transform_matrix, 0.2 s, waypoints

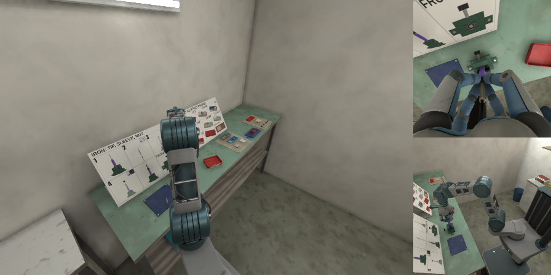R 530 -280 147, 0 0 -100, -88 -47 0, 14, tips 0 -17 157, 17 0 157, 0 16 158, -15 0 157. Base. Camera 0 98 734, 56 -61 -56, -74 -68 0
matrix: 0.471 -0.882 -0.003 0.530 -0.882 -0.471 0.001 -0.280 -0.002 0.002 -1.000 0.147; gripper: 0.014; thumb: 0.000 -0.017 0.157; index: 0.017 0.000 0.157; middle: 0.000 0.016 0.158; ring: -0.015 0.000 0.157
base: 0.000 0.000 0.000

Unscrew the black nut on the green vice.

matrix: 0.825 -0.566 -0.003 0.531 -0.566 -0.825 -0.001 -0.280 -0.002 0.002 -1.000 0.147; gripper: 0.000; thumb: 0.000 0.006 0.143; index: -0.018 0.000 0.132; middle: 0.000 -0.020 0.132; ring: 0.018 0.000 0.133
